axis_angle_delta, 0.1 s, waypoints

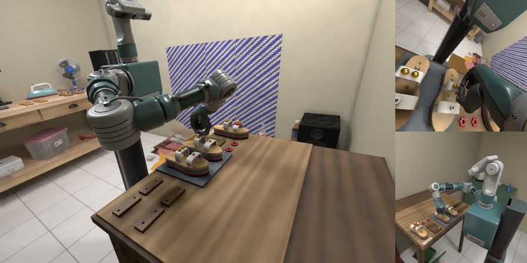R 395 -64 91, 2 1 -100, -92 38 -1, 0, tips 18 40 102, 20 54 103, 6 43 74, -9 40 66, -21 39 60. Base. Camera 699 -644 390, -44 81 -39, 89 45 -9

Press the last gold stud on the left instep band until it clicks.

position: -0.1 -0.1 -1.8; rotation: -0.68 0.73 0.06 0.4; gripper: 0.3; thumb: -0.1 -0.5 0.8; index: -0.3 0.8 1.0; middle: 0.1 0.0 0.0; ring: 0.0 0.0 0.0; little: -0.1 0.0 0.0
base: 0.0 0.0 0.0
